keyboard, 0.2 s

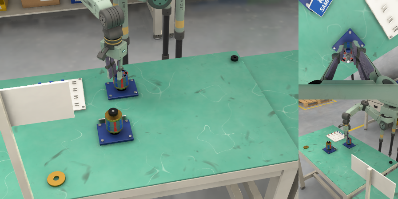R -132 983 1251, 0 100 0, -84 0 55, 23. Base. Camera 1088, 0 67 75, 100 0 0

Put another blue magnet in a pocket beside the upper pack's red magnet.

> a1 r6
